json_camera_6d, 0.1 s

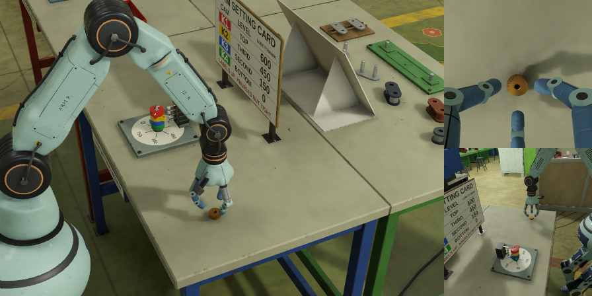R -19 142 1690, 0 79 61, -58 -50 65, 48, tips 0 -32 146, 27 16 147, -28 16 147. Base. Camera 1194, 0 -79 -61
{"arm": {"position": [-0.019, 0.142, 1.690], "rotation": [-0.817, 0.351, -0.457, -0.576, -0.501, 0.646], "gripper": 0.048, "thumb": [0.000, -0.032, 0.146], "index": [0.027, 0.016, 0.147], "middle": [-0.028, 0.016, 0.147]}, "base": [0.000, 0.000, 0.000]}

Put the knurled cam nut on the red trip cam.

{"arm": {"position": [-0.019, 0.156, 1.699], "rotation": [-0.817, 0.351, -0.457, -0.576, -0.501, 0.646], "gripper": 0.040, "thumb": [0.000, -0.026, 0.147], "index": [0.022, 0.013, 0.147], "middle": [-0.022, 0.013, 0.147]}, "base": [0.000, 0.000, 0.000]}
